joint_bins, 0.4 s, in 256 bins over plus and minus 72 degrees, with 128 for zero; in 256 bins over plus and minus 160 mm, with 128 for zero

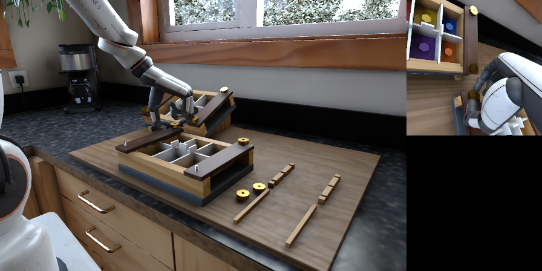R joints -37 10 113 -61 59 78, 556 237 88, 0 0 -100, 88 -48 0, 10, tips 25 44 155, 25 89 157, 9 61 105, -14 57 94, -30 56 84. Torso joints 520. Base. Camera 76 -392 334, 65 68 -33, 72 -70 -3

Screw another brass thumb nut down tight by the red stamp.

125 138 115 125 156 143 0 130 143 120 131 113 119 128 128 124 128 128 126 128 128 125 128 128 128 128
